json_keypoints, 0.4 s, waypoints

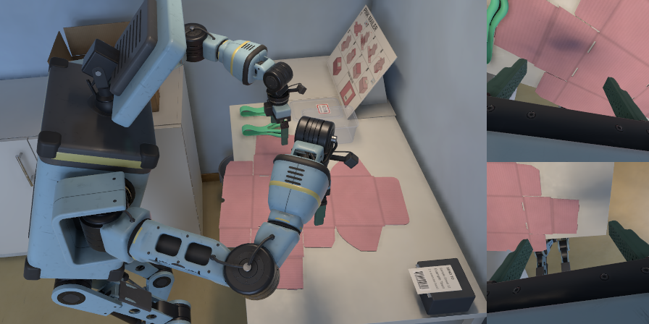R 514 -237 319, 0 0 -100, 0 -100 0, 110. L 564 222 162, 1 -1 -100, 2 -100 1, 110. Base. Camera 237 -953 1172, 12 72 -69, 98 -22 -5
{"right": {"points": [513.2, -236.9, 438.6, 513.8, -171.6, 318.7, 513.7, -301.6, 318.4]}, "left": {"points": [562.3, 223.1, 281.9, 565.4, 156.9, 162.6, 562.2, 286.9, 161.3]}, "base": [0.0, 0.0, 0.000]}

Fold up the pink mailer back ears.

{"right": {"points": [513.3, -237.2, 438.4, 513.8, -172.0, 318.6, 513.7, -302.0, 318.3]}, "left": {"points": [562.2, 222.8, 281.9, 565.4, 156.6, 162.6, 562.2, 286.6, 161.3]}, "base": [31.3, 56.4, -0.113]}
